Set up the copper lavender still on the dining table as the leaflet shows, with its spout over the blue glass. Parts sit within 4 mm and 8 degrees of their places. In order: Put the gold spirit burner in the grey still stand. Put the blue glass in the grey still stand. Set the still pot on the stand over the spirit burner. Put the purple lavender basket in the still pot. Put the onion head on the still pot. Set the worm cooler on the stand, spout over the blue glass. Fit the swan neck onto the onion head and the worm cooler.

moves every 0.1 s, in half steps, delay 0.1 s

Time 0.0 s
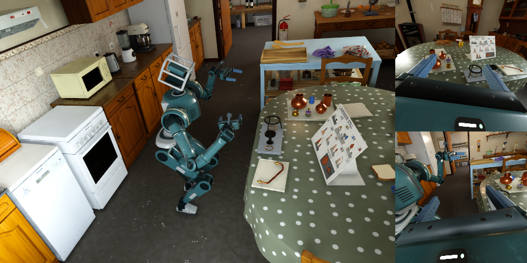C534 R522716602518507598598488482110e459765555 L550704725585507448448514416110e481764785

hold
R500496500 L500496500
R500484500e500484500 L500484500e500484500
R500470500e498468501 L500470500e499470498
R500456500e500456500 L500456500e500458500
R500448500e504452499 L500448500e504446505
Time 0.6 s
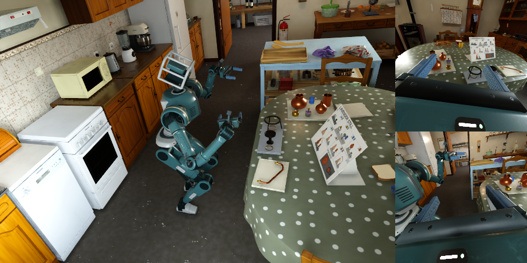C534 R522711602518507598598488483110e459762555 L550699725585507448448514416110e482761785

R500448500e504452499 L500448500e504446505
R500454500e502456499 L500454500e502454501
R500458500e500458500 L500458500e500460500
R500458500e500458500 L500458500e500458500
R500460500e498458501 L500458500e500460500
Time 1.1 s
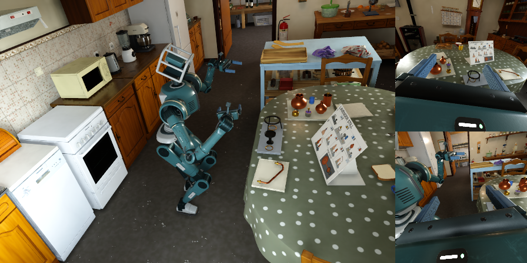C534 R522698602518507598598488483110e460750555 L550686725585507448448514416110e482748786

R500460500e498458501 L500460500e499460498
R500460500e498458501 L500460500e499460498
R500466500e496462501 L500466500e495466495
R500478500e494472502 L500478500e494480493
Re497490503
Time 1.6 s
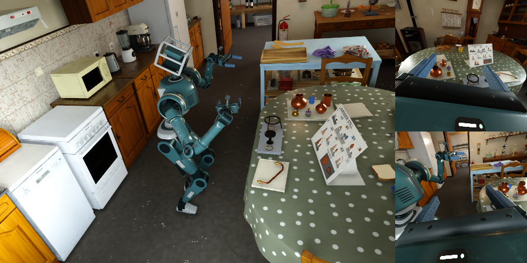C534 R522688602518507598598488482110e459738555 L550676725585507448448514416110e482737786

hold
hold
hold
hold
B500501499
B501503495
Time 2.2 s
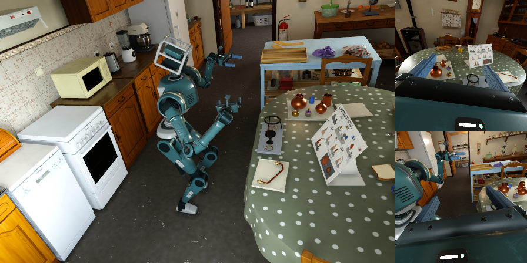C534 R522688602518507598598488482110e459737556 L550675725585507448448514416110e481736785

B501507488
B502511480
B503515473
B505518467
B506522461
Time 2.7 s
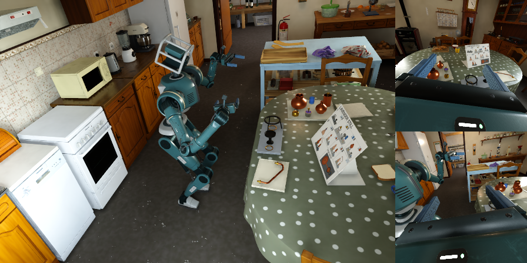C534 R519688601525507597596488476110e454737558 L555675722582507443442514419110e489736786

B506526455
B507529449
B508531445
B509533440
B509535437
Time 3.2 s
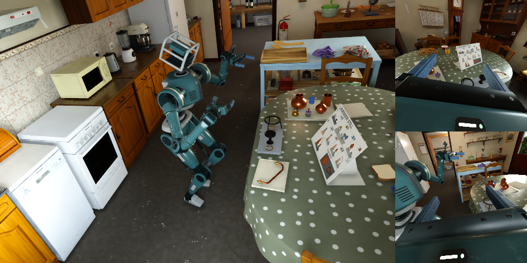C534 R512688600542507590590488459110e442737569 L570675712570507429429514431110e515736787

B510536434
B510537433
B510538432
B510538431
B510538432
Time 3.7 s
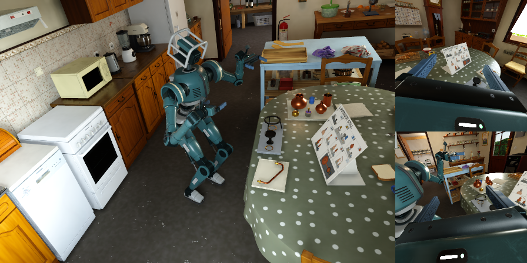C534 R503688600563507577577488437110e426737587 L586675694550507414414514451110e552736781

B510537433
B510536435
B510535437
B509533441
B508531445
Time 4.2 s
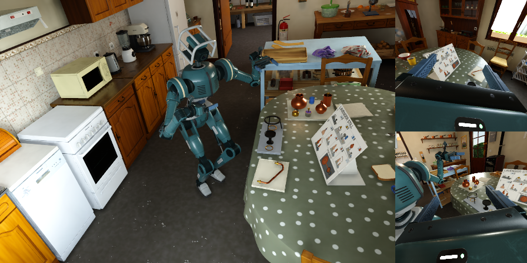C534 R493688602580507559560488421110e416737608 L598675673527507404405514474110e585736765

B507528450
B506525455
B505521461
B504518468
B503514474
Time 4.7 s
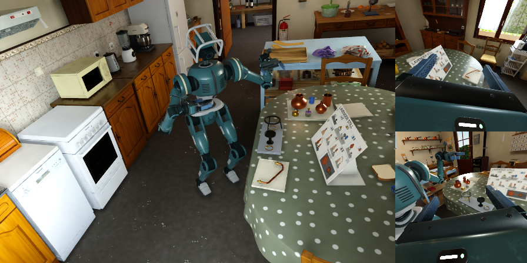C534 R488688605589507545545488412110e413737625 L602675657511507401401514490110e607736749

B502511481
B501507488
hold
hold
hold
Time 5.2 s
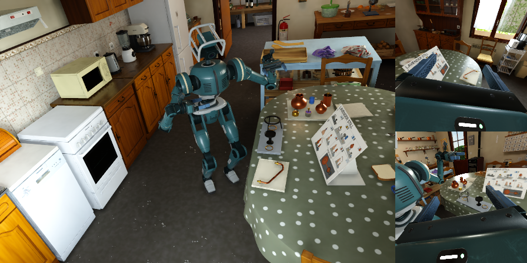C534 R486688606591507540541488409110e412737631 L603675652506507400401514495110e614736743

hold
hold
R496496495499506504460 L510498508508494500464
R493494490496512509460 L521496515519488501500
R487496485495518514460 L531498523526484503500
R484500481496522516462 L538504525530480504500
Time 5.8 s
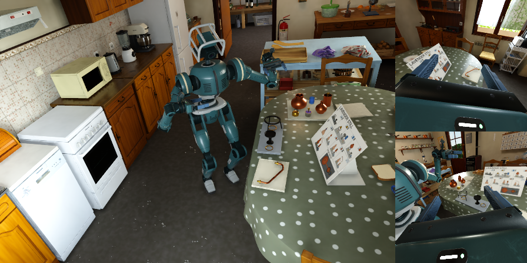C534 R485687605593511536537489408098e410735631 L605675654510513401401514492098e616731744

R483504478497524518500 L541510528533480505500
R481508476495524518500 L542512530533480507500
R481510476497524519500 L540514531531480508500
R481510476499524519500 L539516529531480508500
R481512476499524519500 L537518529532478510500
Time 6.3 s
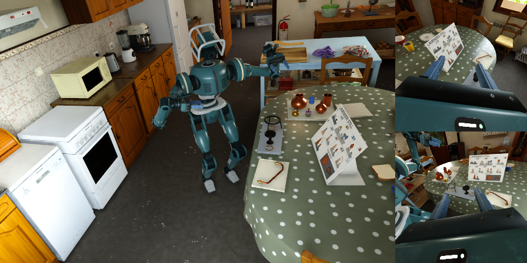C534 R481688599595527515518490402060e401729633 L615677661525541412403512478074e622715749

R479516477499524519500 L538520531532478512500
R480518479501524518500 L536522532530480512500
R482518480501524518500 L535524530530480512500
R482520480503522518500 L533524530529480515500
R482520480503522518500 L531526531529480515500
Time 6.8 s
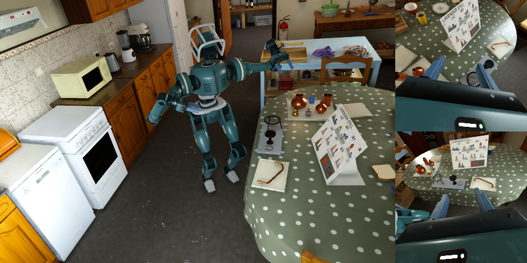C534 R475692593590543494498491400060e393723636 L625683670533567434407510464074e624702753

R483522482503524518500 L531528529528480517500
R483522484505524517500 L529528529528480517500
R483524484505524519500 L529528529526480518500
R483524484507524519500 L526532528526480520500
R484526488507524517500 L524534527526478520500
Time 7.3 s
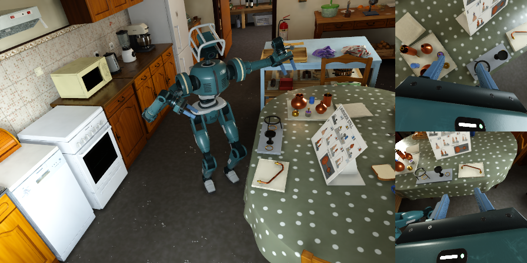C534 R471698588578558478478493403060e387717639 L633690678531586459414507449074e624694754

R484526488507524517500 L522532525524478520500
R485528490509524516500 L520534526523480523500
R487526491511524516500 L519534524523480523500
R489528491511524516500 L519536522522480525500
R489528491511524516500 L516536520519480524500e498480501
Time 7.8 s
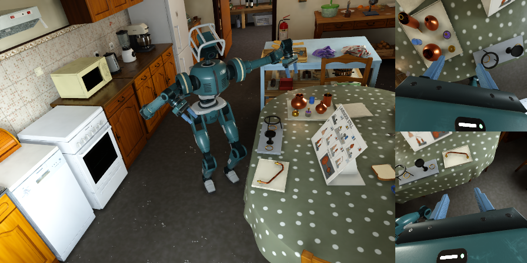C534 R467705585562571467457495410060e385712640 L639699685517597485424503435074e624689754

R490528494511522516500 L517546522516484520500e499490502
R491526496510520514500 L519550522513488517500e501506502
R493518498509516510500 L517544516509492510500e500506506
R496512499505510505500 L511534511e497498513
R498508499503506503500 L508526508e491486521
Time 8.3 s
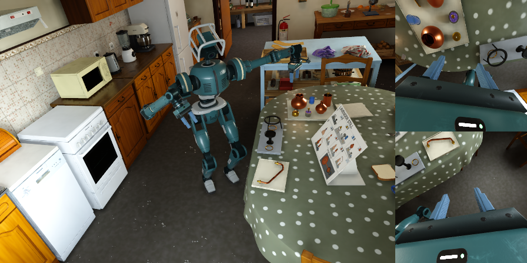C534 R464712583545581463441496419060e387711636 L643711690500600500433500425074e623687755

R498506499503506503500 L507526509500500500500e489478522
R498506499503506503500 L508528506
R498508501505506503500 L508526506
R498508501503506503500 L508526506
R498506499503506503500 L508524506
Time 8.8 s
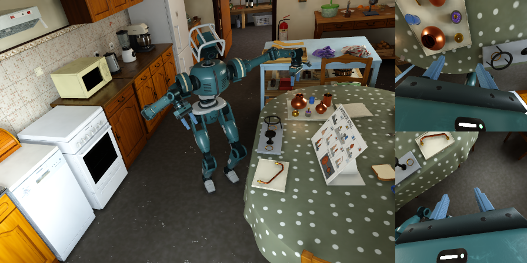C534 R464714583541584463436497423060e388711635 L645718692500600500434500425074e621683760

R498512499505510505500 L510546508
R496522499511518509500 L516580512
R494528500515522510500 L516604512
R494528502515522510500 L513608509
R496524501513520509500 L508598506
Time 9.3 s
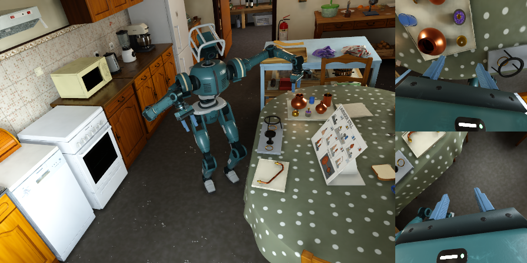C534 R462718583531589465427499431060e391712633 L649735694500600500434500425074e619679763

R496518501510518508500 L503582503
R498512501507512504500e505494495 L501552502
L500522500
hold
hold
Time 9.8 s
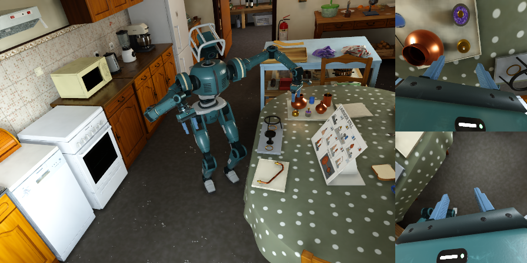C534 R462723583522593469419500442060e394712630 L650753695500600500434500425074e620680762

L500504500
L501526496
L501554489498502501500
L503574487
L503580489500504500500
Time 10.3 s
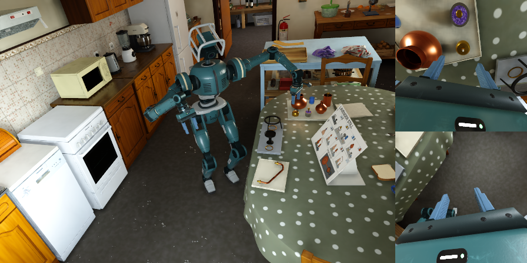C534 R462723583522593469419500441060e394712630 L650759694500600500433500425074e621682760

L500584494
L499580498
L500568500
L500552500
L500528500
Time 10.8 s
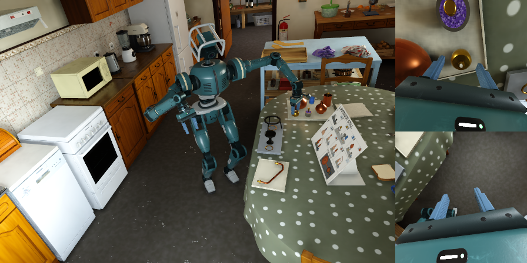C534 R462723583522593469419500441060e394712630 L650780692500600500432500427074e624693755

L500508500
hold
L500500500500500500494
L500500500
L500500500500500500494
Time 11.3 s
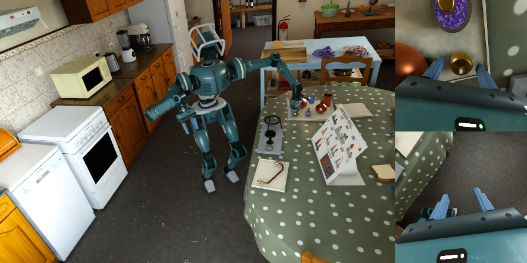C534 R462723583522593469419500441060e394712630 L650783692500600500432500427069e624694754

hold
L500500500500500500494
hold
L500500500500500500494
hold
